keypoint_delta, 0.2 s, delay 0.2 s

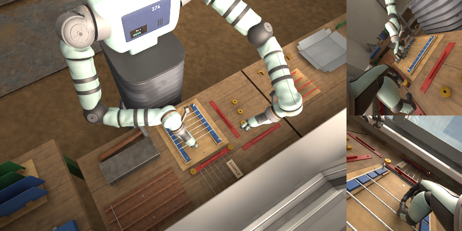R 86 992 335, 22 97 13, 55 -1 -84, 0, tips 15 32 90, 16 44 91, 6 38 52. L 320 903 372, 0 100 0, 94 0 33, 19, tips 14 -17 91, 14 -61 92, 5 -36 62. Base. Camera 1001, 0 90 43, 100 0 0

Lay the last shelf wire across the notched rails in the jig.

R500500500498500504503500496t500495500i499508500m500499505 L500500500496500498504500501t500501500i500500500m500500500 B500500500
